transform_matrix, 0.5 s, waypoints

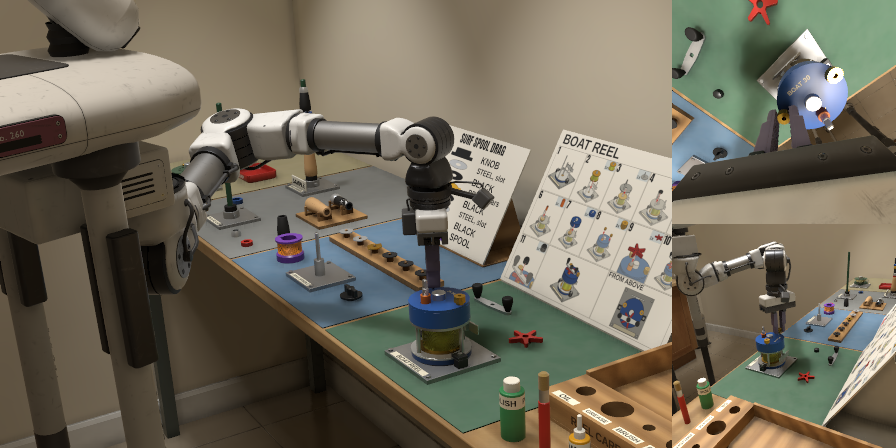R 663 -142 124, -1 0 -100, -68 -73 0, 16. Camera -443 -1269 744, 60 74 -31, 76 -65 -8
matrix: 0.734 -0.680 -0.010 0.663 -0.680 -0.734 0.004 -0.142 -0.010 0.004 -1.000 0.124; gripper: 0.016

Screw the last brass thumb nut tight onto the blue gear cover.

matrix: 0.597 -0.802 -0.006 0.663 -0.802 -0.597 -0.002 -0.141 -0.001 0.006 -1.000 0.118; gripper: 0.000
